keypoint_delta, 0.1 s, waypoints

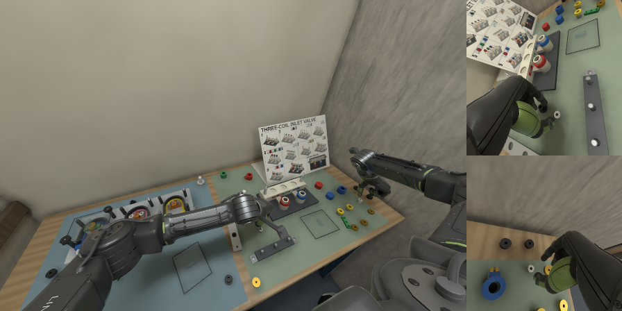R 580 554 436, 0 100 0, 99 0 -14, 14, tips 15 27 124, 15 67 125, 6 44 74, -10 40 66, -22 39 59. L 105 554 306, 0 100 -1, -62 -1 -79, 14, tips 15 -27 124, 15 -67 125, 6 -44 74, -10 -40 66, -21 -39 60. Base. Camera 1454, 0 61 79, 100 0 0

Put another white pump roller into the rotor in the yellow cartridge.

R500500500t500500500i501499500m500500500r500500499l500500500 L500529498503500504497500497t500500500i500500500m500500500r500500500l500500500 B500500500
